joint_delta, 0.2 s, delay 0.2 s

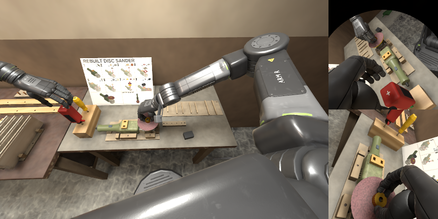R joints 96 35 -120 117 56 -32 42, 388 -34 127, 0 0 -100, 52 85 0, 22, tips 14 28 124, 24 65 125, 6 64 125, -10 41 57, -22 41 52. L joints 72 44 -51 62 104 -109 -89, 494 318 251, 0 0 -100, 35 94 0, 62, tips 15 -8 124, 21 -85 125, 4 -86 125, -12 -86 122, -28 -88 109. Torso joints 358. Base. Head -17 53. Camera 66 -21 640, 56 -18 -81, -30 -95 0

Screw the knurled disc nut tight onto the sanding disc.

R383442628563308079999485t503516495i498493498m500492497r500502499l500501499 L502500500499500498501499t500500500i500499500m500500500r500500500l500501500 T498 B500500500
